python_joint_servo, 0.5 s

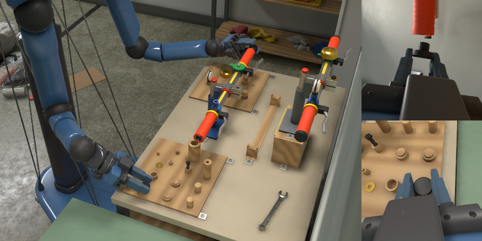R joints 39 -2 114 44 -76 -51, 516 -377 31, 80 22 -56, 27 -96 0, 32. L joints 23 7 89 119 -48 146, 637 297 171, 84 -35 42, 49 14 -86, 32. Torso joints 632. Base. Camera 1016 -1218 1088, -32 70 -64, 91 40 -1
right.servo_j([0.683, -0.033, 1.981, 0.767, -1.333, -0.893])
right.gripper.move(0.032)
left.servo_j([0.404, 0.126, 1.545, 2.071, -0.831, 2.546])
left.gripper.move(0.032)
torso.move(0.632)
base.move(0.000, 0.000, 0.000)

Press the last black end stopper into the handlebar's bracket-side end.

right.servo_j([0.681, -0.029, 1.995, 0.763, -1.345, -0.879])
right.gripper.move(0.000)
left.gripper.move(0.000)
